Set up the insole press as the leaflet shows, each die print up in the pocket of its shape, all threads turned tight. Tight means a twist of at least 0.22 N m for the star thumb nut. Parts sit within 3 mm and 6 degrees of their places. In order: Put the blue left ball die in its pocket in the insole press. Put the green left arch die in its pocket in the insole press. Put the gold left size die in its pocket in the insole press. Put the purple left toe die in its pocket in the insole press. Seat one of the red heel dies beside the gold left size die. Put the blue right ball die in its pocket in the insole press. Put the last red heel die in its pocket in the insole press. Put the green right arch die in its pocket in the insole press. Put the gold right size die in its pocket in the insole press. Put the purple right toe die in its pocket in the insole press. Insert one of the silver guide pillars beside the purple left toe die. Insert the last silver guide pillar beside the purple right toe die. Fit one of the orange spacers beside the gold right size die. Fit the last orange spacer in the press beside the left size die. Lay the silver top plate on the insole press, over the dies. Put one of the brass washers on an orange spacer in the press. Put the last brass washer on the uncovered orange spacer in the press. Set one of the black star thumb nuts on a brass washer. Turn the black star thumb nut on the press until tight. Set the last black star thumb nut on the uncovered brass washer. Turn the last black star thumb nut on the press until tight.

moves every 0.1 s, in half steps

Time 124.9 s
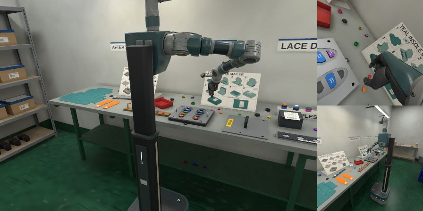C521 R593615599500600500500500600021t515522624i515572625m506543574r490540566l479539560e614530503

hold
hold
hold
hold
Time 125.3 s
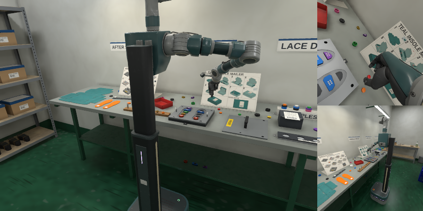C521 R593615600500600500501500600021t515522624i515572625m506543574r490540566l479539560e614530504

hold
B500497500
B501493500
B501488500
B502484500
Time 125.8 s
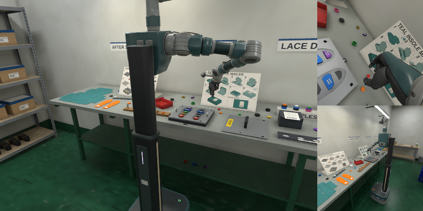C521 R594615599500600500501500600021t515522624i515572625m506543574r490540566l479539560e616530503

B502480500
R498498500 B503476500
B503472500
B504469500
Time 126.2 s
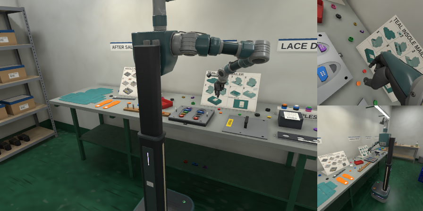C521 R605615595500600500501500600021t515522624i515572625m506543574r490540566l479539560e625530499

B504466500
B504462500
B504459500
B505457500
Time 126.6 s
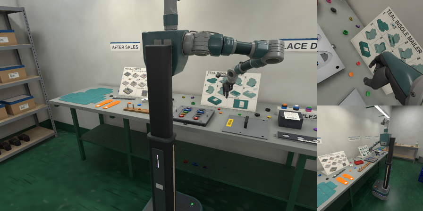C521 R619615589500600500501500600021t515522624i515572625m506543574r490540566l479539560e640530493

B505455500
B505453500
B505451500
B506450500
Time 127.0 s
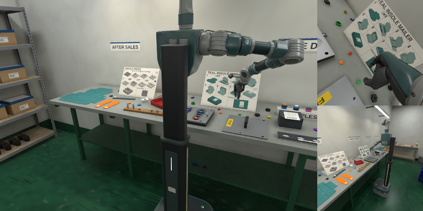C521 R637615582500600500501500600021t515522624i515572625m506543574r490540566l479539560e658530486

B506449500
B506448500
B505448500
B505449500
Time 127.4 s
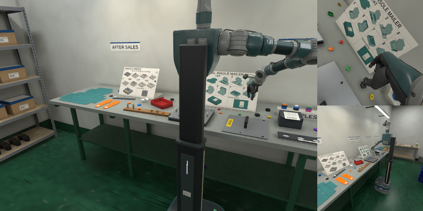C521 R658615574500600500501500600021t515522624i515572625m506543574r490540566l479539560e678530478

B505450500
B506451500
B506452500
B505453500
